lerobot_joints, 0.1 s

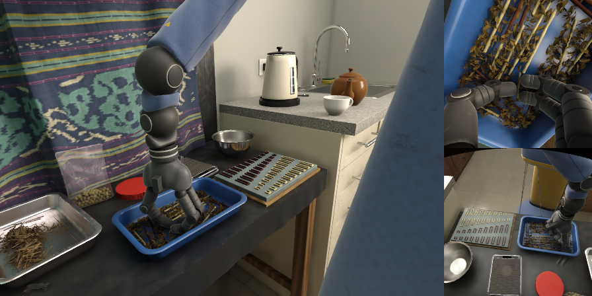R joints 116 -7 -127 112 -45 10 -20, 558 178 5, 0 0 -100, -71 -70 0, 4, tips 0 -14 158, 15 13 160, -15 12 160. Torso joints 567. Base. Camera 49 311 385, 83 -45 -34, -49 -87 -4
{"j1.pos": 116.0, "j2.pos": -6.8, "j3.pos": -126.8, "j4.pos": 112.3, "j5.pos": -44.7, "j6.pos": 10.3, "j7.pos": -20.1, "grip.pos": 3, "thumb_x.pos": 0.0, "thumb_y.pos": -13.9, "thumb_z.pos": 158.5, "index_x.pos": 15.2, "index_y.pos": 12.9, "index_z.pos": 159.8, "middle_x.pos": -15.2, "middle_y.pos": 12.1, "middle_z.pos": 159.5, "t1.pos": 567.2, "forward.pos": 0.0, "left.pos": 0.0, "turn_left.pos": 0.0}

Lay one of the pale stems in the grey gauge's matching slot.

{"j1.pos": 116.0, "j2.pos": -6.9, "j3.pos": -126.8, "j4.pos": 112.3, "j5.pos": -44.7, "j6.pos": 10.3, "j7.pos": -20.0, "grip.pos": 0, "thumb_x.pos": 0.0, "thumb_y.pos": -9.5, "thumb_z.pos": 158.5, "index_x.pos": 15.2, "index_y.pos": 8.4, "index_z.pos": 159.8, "middle_x.pos": -15.2, "middle_y.pos": 8.3, "middle_z.pos": 159.6, "t1.pos": 567.1, "forward.pos": 0.0, "left.pos": 0.0, "turn_left.pos": 0.0}
